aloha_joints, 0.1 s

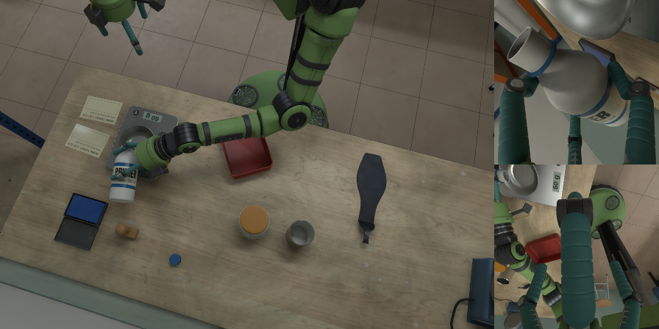R joints 106 10 -90 79 -75 95 -111, 484 11 340, 0 0 -100, 0 -100 0, 102. L joints 22 20 -20 81 24 -33 75, 675 197 99, 87 -22 -45, -35 38 -86, 79. Torso joints 834. Camera 498 608 1035, -14 -26 -96, -88 48 0
[0.390, 0.351, -0.344, 1.409, 0.427, -0.571, 1.309, 0.77, 1.850, 0.176, -1.577, 1.374, -1.309, 1.665, -1.932, 1.00, 0.834]

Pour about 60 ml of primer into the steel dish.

[0.367, 0.335, -0.335, 1.428, 0.344, -0.549, 1.303, 0.70, 1.850, 0.177, -1.577, 1.376, -1.309, 1.665, -1.930, 1.00, 0.834]
